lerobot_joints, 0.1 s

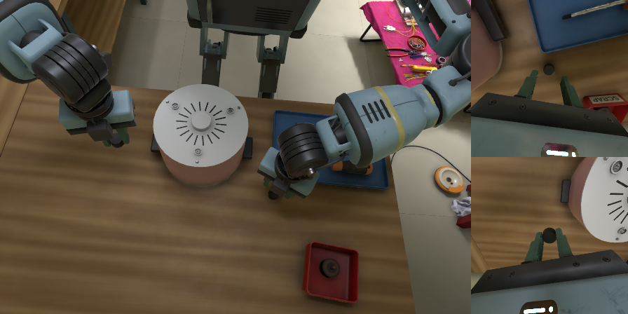R joints 110 53 -88 113 -91 90 -136, 457 -250 170, 0 0 -100, -26 96 0, 25. L joints 112 24 -109 94 88 -72 44, 493 99 62, 0 0 -100, 45 89 0, 46. Torso joints 445. Base. Camera 718 -32 730, -40 4 -92, -7 100 7
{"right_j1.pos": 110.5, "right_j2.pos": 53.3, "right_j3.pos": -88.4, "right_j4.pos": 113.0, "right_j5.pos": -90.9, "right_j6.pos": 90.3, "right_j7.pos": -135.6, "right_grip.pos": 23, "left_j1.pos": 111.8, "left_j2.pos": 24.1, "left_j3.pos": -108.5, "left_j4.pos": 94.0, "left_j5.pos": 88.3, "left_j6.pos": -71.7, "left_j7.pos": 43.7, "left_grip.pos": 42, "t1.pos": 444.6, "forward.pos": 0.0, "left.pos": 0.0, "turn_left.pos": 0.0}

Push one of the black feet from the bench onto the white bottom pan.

{"right_j1.pos": 110.1, "right_j2.pos": 51.3, "right_j3.pos": -87.9, "right_j4.pos": 120.9, "right_j5.pos": -90.8, "right_j6.pos": 90.8, "right_j7.pos": -129.3, "right_grip.pos": 0, "left_j1.pos": 111.8, "left_j2.pos": 24.1, "left_j3.pos": -108.5, "left_j4.pos": 94.0, "left_j5.pos": 88.3, "left_j6.pos": -71.7, "left_j7.pos": 43.7, "left_grip.pos": 42, "t1.pos": 444.6, "forward.pos": 0.0, "left.pos": -0.2, "turn_left.pos": 0.0}
